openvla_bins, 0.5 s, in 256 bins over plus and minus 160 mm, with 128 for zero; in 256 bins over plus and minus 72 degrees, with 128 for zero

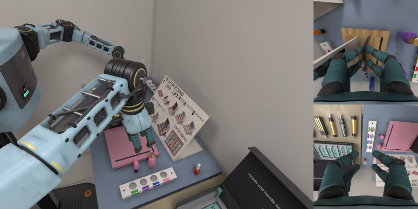R -50 106 499, 6 74 67, -46 -57 68, 29, tips 19 -23 131, 19 23 131, -19 23 131, -19 -23 131. L -211 -142 1173, 10 77 63, -99 16 -4, 2, tips 19 8 130, 19 -10 130, -19 -10 130, -19 8 131. Base. Camera 767, 7 -79 -61

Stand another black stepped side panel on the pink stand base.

128 128 128 128 128 128 66 128 128 128 128 128 128 128 128 128 128 128 128 120 137 31 129 80 93 0 128 128 128 128 128 128 128 128 128 128 128 128 128 128 128
